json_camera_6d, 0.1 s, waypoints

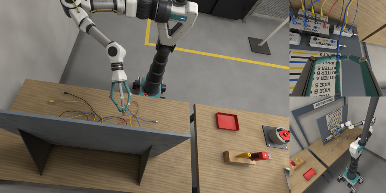R -114 69 835, 11 98 16, 95 -5 -30, 12, tips 0 -10 200, 8 9 198, -13 8 199. Base. Camera 1964, 13 -44 -89
{"arm": {"position": [-0.114, 0.069, 0.835], "rotation": [0.285, -0.187, 0.940, 0.953, -0.054, -0.299], "gripper": 0.012, "thumb": [0.000, -0.010, 0.200], "index": [0.008, 0.009, 0.198], "middle": [-0.013, 0.008, 0.199]}, "base": [0.000, 0.000, 0.000]}

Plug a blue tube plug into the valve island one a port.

{"arm": {"position": [-0.151, 0.076, 0.860], "rotation": [0.283, -0.186, 0.941, 0.953, -0.053, -0.298], "gripper": 0.001, "thumb": [0.000, -0.001, 0.196], "index": [0.001, -0.005, 0.193], "middle": [-0.013, 0.008, 0.199]}, "base": [0.000, 0.000, 0.000]}
